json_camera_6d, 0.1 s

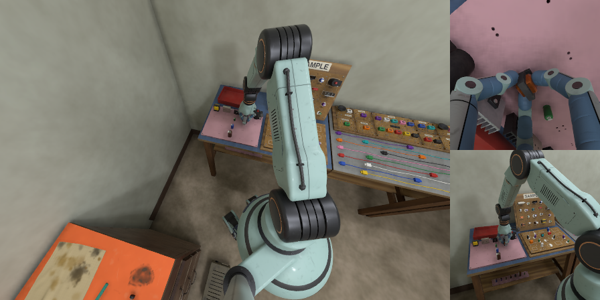R 123 -180 911, 0 48 88, -97 22 -12, 20, tips 0 -17 146, 15 9 146, -16 9 146. Base. Head -32 61. Camera 728, 0 -48 -87
{"arm": {"position": [0.123, -0.180, 0.911], "rotation": [0.252, 0.849, -0.465, -0.968, 0.222, -0.120], "gripper": 0.020, "thumb": [0.000, -0.017, 0.146], "index": [0.015, 0.009, 0.146], "middle": [-0.016, 0.009, 0.146]}, "base": [0.000, 0.000, 0.000], "head": [-0.557, 1.065]}

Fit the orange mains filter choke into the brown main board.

{"arm": {"position": [0.123, -0.180, 0.911], "rotation": [0.252, 0.849, -0.465, -0.968, 0.222, -0.119], "gripper": 0.004, "thumb": [0.000, -0.006, 0.141], "index": [0.001, 0.000, 0.138], "middle": [-0.002, 0.001, 0.138]}, "base": [0.000, 0.000, 0.000], "head": [-0.557, 1.063]}
